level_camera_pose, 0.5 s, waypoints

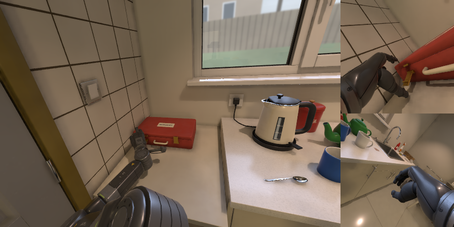R 457 344 -65, 40 90 15, 85 -43 31, 20, tips 15 29 124, 23 64 125, 6 65 125, -10 40 66, -21 39 60. L -213 462 688, -27 60 75, 21 80 -57, 96, tips 15 12 123, 23 -104 125, 6 -106 125, -10 -40 66, -22 -39 59. Base. Head 76 23. Camera 1367, -3 41 91, 100 8 0
R614586234540590515585457531020t500500500i500500500m500500500r500500500l500500500 L447616422473560575521580443096t500500500i500500500m500500500r500500500l500500500 B500500500 E500500

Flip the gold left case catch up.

L448616425473560575521580443095i500499500
